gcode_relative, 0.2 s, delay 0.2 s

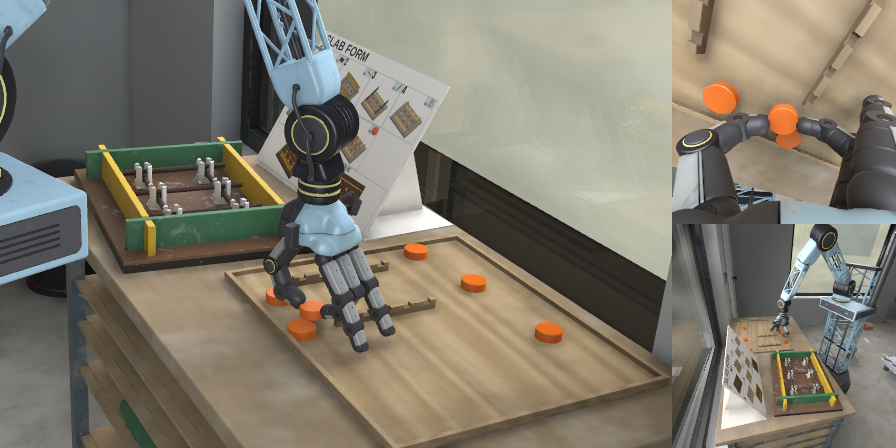R 557 -120 827, 0 -1 -100, 9 -100 1, 32, tips 0 -30 158, 30 108 170, 0 25 159, -30 105 172. Camera -492 -1059 1556, 70 60 -39, 67 -74 6

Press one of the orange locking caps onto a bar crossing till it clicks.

G91 G1 X5.4 Y29.1 Z22.7 A0.0 B0.0 C1.0 S17.0
M100 (ring) 0.0 -2.3 1.0
